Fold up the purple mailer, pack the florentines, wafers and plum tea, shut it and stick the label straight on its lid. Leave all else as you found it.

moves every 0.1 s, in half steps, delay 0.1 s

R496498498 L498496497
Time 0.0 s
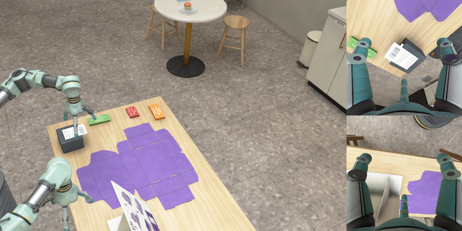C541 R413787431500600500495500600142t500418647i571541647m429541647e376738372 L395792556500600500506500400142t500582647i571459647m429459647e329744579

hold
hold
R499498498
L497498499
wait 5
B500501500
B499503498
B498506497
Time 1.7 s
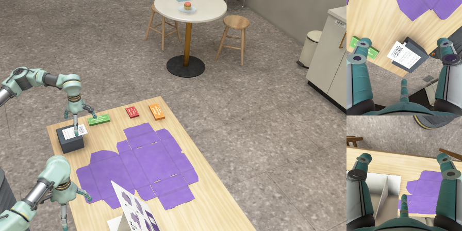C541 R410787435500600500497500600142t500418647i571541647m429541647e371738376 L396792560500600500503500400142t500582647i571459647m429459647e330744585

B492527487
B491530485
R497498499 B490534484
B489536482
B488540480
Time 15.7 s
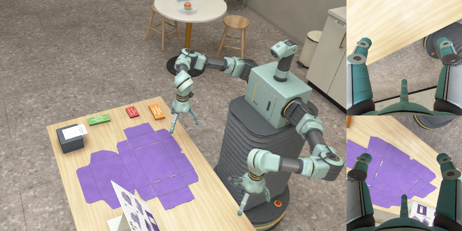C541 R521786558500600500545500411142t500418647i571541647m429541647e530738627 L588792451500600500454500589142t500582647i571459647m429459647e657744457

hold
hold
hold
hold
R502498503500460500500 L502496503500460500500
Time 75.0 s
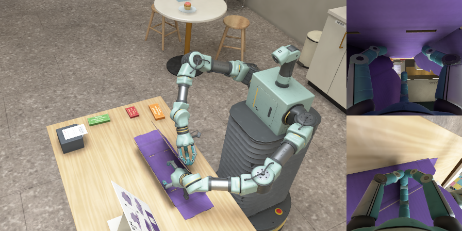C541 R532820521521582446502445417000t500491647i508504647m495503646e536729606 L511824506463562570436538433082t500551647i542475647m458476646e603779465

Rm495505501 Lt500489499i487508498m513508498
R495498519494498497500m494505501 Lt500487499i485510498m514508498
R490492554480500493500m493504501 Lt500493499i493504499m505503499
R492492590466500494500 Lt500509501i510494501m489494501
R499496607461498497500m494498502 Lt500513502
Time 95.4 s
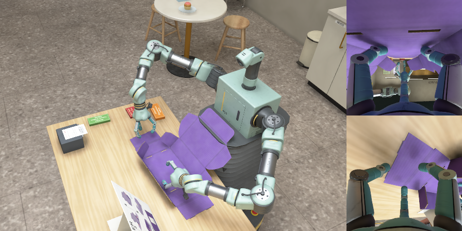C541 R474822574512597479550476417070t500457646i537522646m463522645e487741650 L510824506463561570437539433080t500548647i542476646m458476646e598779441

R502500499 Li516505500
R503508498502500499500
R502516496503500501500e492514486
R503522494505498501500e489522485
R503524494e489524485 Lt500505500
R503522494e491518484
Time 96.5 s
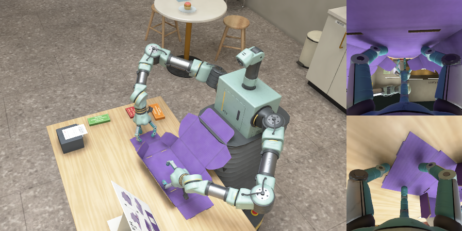C541 R475827572511598483550480416070t500456645i537522646m463522645e485745647 L510824506463561570437539433080t500548646i542476646m458476646e598779441

R509504488
R511504487
R508504491499500498500
R506504494496500498500
R503498501488500491500
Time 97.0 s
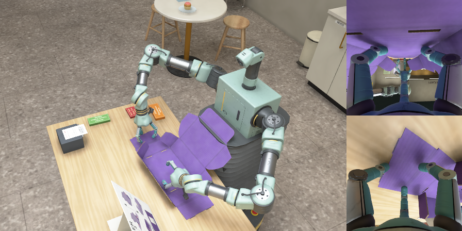C541 R476827571510598483551480416071t500455646i537522646m463522645e484745645 L510824506463561570437539433080t500548646i542476646m458476646e598779441

R502494503475500484500
R499490505466500478500 Li517503500
R498486508462500478500t500503500
R498484508462500478500
R498482508462500478500 Li518503500
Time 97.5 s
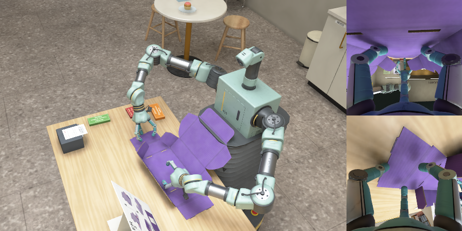C541 R476824571523590464547457423070t500457646i537522646m463522645e487752656 L510824506463561570437539433080t500548646i542476646m458476646e598779441

R497480506462500478500 Lt500505501
R497476506462500478500t500503500
R498474504468500481500
R500472500473500485500t500506500
R502480496483500491500
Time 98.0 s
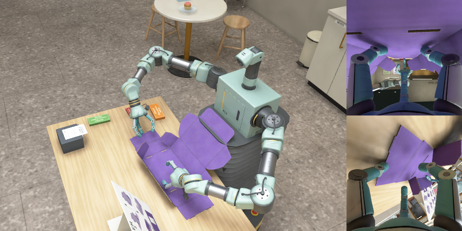C541 R475820573535575444539434436072t500453646i537522646m463522645e490759664 L510824506463561570438539432080t500548647i542476647m458476646e598779441

Rt500508499
Rt500509499
Rt500510499
Rt500510499
R507494492t500511498
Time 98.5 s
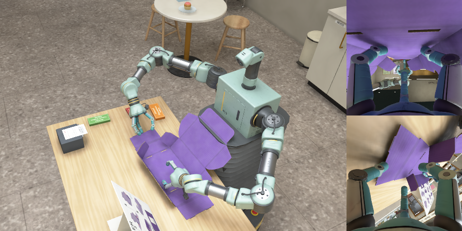C541 R475819573535573441537431438072t500453646i537522646m463522645e491760665 L510824506463561570438539432080t500548647i542476647m458476646e598779441

R507484489t500512498 Li518502500
R510472485
R512464481t500512498
R515464478 Lt500506500
R517466474
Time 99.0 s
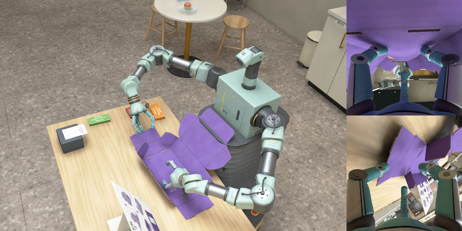C541 R476813572535573441537432437070t500457645i537522646m463522645e491758665 L510824506463562570438539432080t500548647i542476647m458476646e598779441

R518468471t500510499
R520472470
R520476470t500506500
Rt500502501 Li519502500
R507494492t500498501
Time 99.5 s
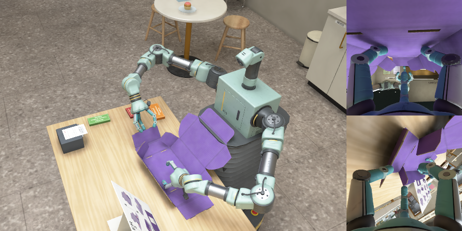C541 R478808567536573441537431438064t500466644i537522646m463522645e490755663 L510824506463561570437539433080t500548646i542476647m458476646e598779441

R494508510t500496501
R485518527t500494502
R478532538503500501500t500494501 Li519501500
R478540543506500503500t500495501e506504510
R480544537508500507500
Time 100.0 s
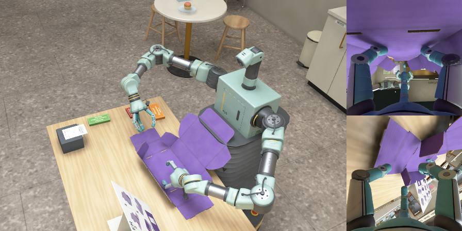C541 R475812573536573442538432437069t500459646i537522646m463522645e491757666 L510824506463561570437539433080t500548646i542476647m458476646e598779441

R486542529508500507500t500498500
R492538514506500503500
R499532505
R502522499
hold
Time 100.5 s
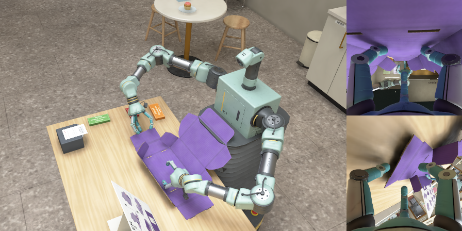C541 R473821577534576445539435435070t500457646i537522646m463522645e491758666 L510824506463561570437539433080t500548646i542476647m458476646e598779441

hold
Li520501499
hold
R502498496
R508500486
R519502473
R525500460
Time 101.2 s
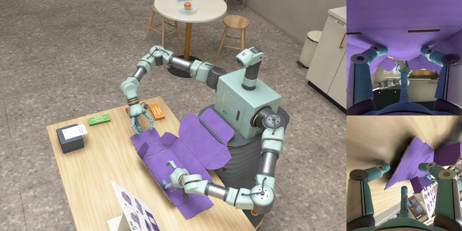C541 R475822574534576445539435435070t500457646i537522646m463522645e491759665 L510824506463561570437539433080t500548646i542476647m458476646e598779441

R530498455
R529494453
R526490457
R520470467 Lt500507500
R514450476
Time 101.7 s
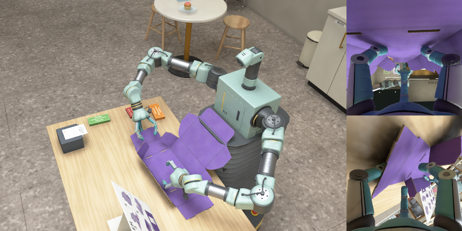C541 R480819565534576445539435434070t500456646i537522646m463522645e488758660 L510824506463561570437539433080t500548646i542476646m458476646e598779441

R512434481
R512430481 Lt500507501
R515432478496500498500
R518436471493500495500t500502499
R523442464490500494500
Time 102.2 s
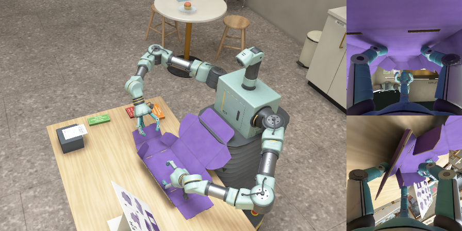C541 R482806561534575443538434436071t500455646i537522646m463522645e488753659 L510824506463561570437539433080t500548647i542476646m458476646e598779441

R526446457489500493500t500503499 Li521500499
R528452452487500494500t500503500
R530458448487500494500t500503500e489490474
R533466444487500494500t500503500
R534472443487500494500
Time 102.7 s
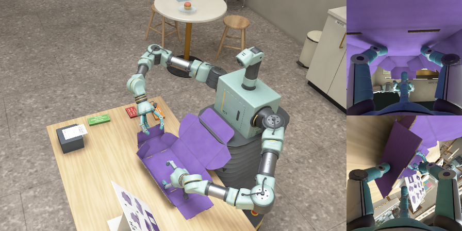C541 R489796550538567437535426442070t500457645i537522646m463522645e487750655 L510824506463561570437539432080t500548647i542476646m458476646e598779441

R535480441486500492500
R537488440489500493500
R537496437493500495500t500502500
R534502446
R509498488500500500500 Lt500507500
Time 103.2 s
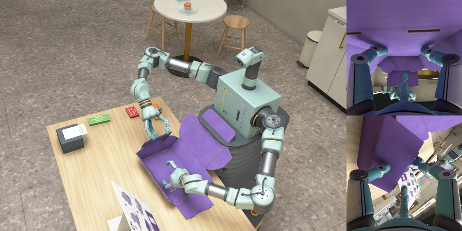C541 R496794538541562433532422447069t500458646i537522646m463522645e484751647 L510824506463561570437539433080t500548647i542476646m458476646e598779441

R481492534503500501500
R460496571507500505500
R455508582510500506500
R455524582512500509500t500499500
R454534577511500507500
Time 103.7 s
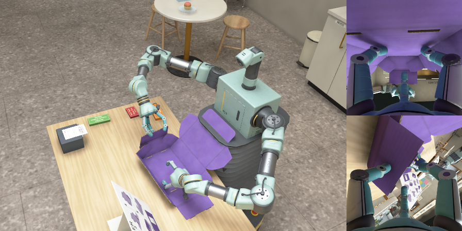C541 R489795550539567436534425443069t500459646i537522646m463522645e487751655 L510824506463561570437539433080t500548646i542476646m458476646e598779441

R455528579504500502500
R455518582495500496500t500499500
R454500584
R455486579
R468482553501500502500
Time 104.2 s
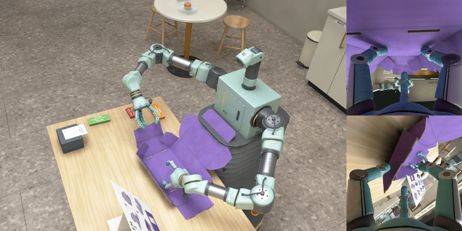C541 R479799568539566436534425443070t500457645i537522646m463522645e492755666 L510824506463561570437539433080t500548646i542476646m458476646e598779441

hold
Li522500500
hold
hold
R513478483502488511500t500504496i496498495m504498495e491478480 Lt500499501i508502501m504502500
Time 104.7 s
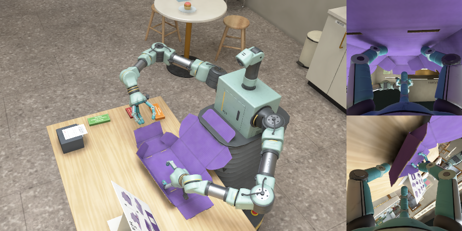C541 R476797571538567436534426443070t500457645i537522646m463522645e493754667 L510824506463561570437539433080t500548646i542476647m458476646e598779441

R525460467502476520500t500505494i496498494m504497494 Lt500496500i499503499
R535452452503464529500t500503499i496498499m504498499 Lt500496500i497503500
R536462447504464530500t500512496i486492495m514492495 Lt500496499
R538478446504464530500t500502500i497498499m503498499 Lt500494499i494506499m508504498
R539492443504464530500t500508497i490494495m510494495 Lt500483497i481514495m522512493
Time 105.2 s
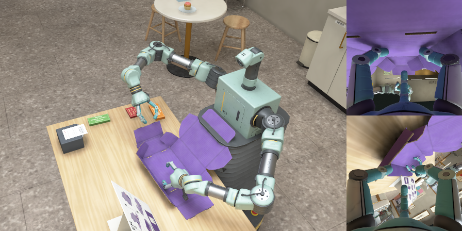C541 R482791562538575446559435452045t500468640i526515640m474515639e489747659 L510825505462561569437538432069t500542645i536476646m463479646e598780441

R540508442502464531500t500510495i487493493m513493493 Lt500478494i475518491m527515490
R539520440502464531500t500495499i507504500m493504500 Lt500489497i486509496m513508496
R541534439502464531500m489506503 Lt500515503i515492503m483491505
R540544438504464530500 Lt500519505
R538554439503466529500t500497500 Li517490504
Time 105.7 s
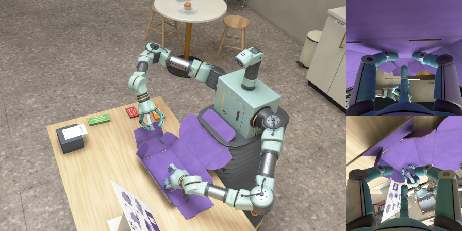C541 R491796550533584457583452470056t500463639i531518639m470518639e484743644 L511826506463561570437539433052t500534644i529483644m470483645e598780441

R499494505499502498500 L503498501500500500500t500512502i509495501
Rm499501500 Lt500512502i508497501
L501502502t500512502i508497501m499499500
Lt500512501i507498501
R502498499t500499501 Lt500511501i507498501
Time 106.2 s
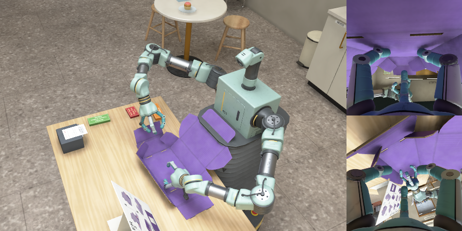C541 R490795551533584457582452470059t500463639i533519639m468519640e484743645 L511825507463561570437538433068t500541645i536478645m463479646e598780441

R502500496 Lt500511501
R509512483501494506500 L501508497
R519530468502484515500 L501510497t500511501
R527544454503476521500 L501514497i507500501
R530552448502472524500 L502516496501500497500t500511501
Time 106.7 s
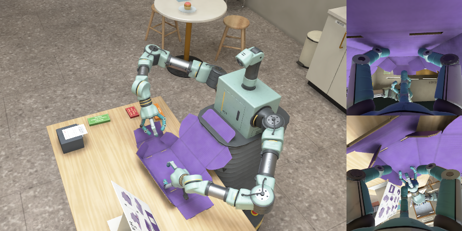C541 R493800546531586460587458476060t500462640i533519639m468519640e483743639 L510825506463561570437538433069t500542645i536477645m463479646e598780441

R532562443503470526500
R533576437503468529500 Lt500512502
R535590433503466529500 Lt500513502
R534598434501466530500 Li508502501
R525584451501474522500e495524420 Lt500514502
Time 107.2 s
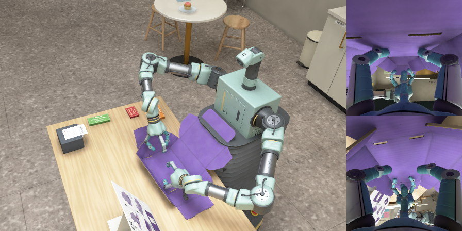C541 R499817533522592468597477498060t500462640i533519639m468519640e480746620 L510825506463561570436539433068t500541645i536477645m463479646e598780441

R513562474e498518453 Li508503501
R503540494 Lt500515502
R501530502 Li509503501
R501524502 L502506499t500516501
R500520500 L503494498i509503501
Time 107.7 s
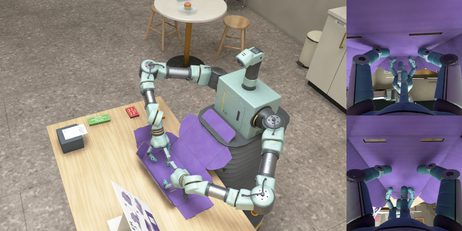C541 R501828530518593470598482504060t500462640i533519639m468519640e480750614 L511825506463561570436539433069t500542645i536478646m463479646e598780441

R500514500 L506472490t500515501i509503501
Rt500499500 L513450479
L528450449496498498500t500503501i504501500
Rt500497501i500499501 L546466416494496497500t500491500i496499499
Rt500496502 L556484389492496493500t500488499i493498499
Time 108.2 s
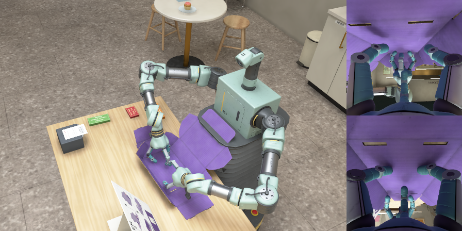C541 R500829530518594469598483503058t500464638i533520639m468519640e480750614 L514818499463563569438539432080t500553647i544480647m463478646e604775439

L556486377492496493500t500490499
Rt500496502i500499502 L543484374492496493500
Rt500496502 L526488372490496494500
L492502378490496494500
L458518391491496496500
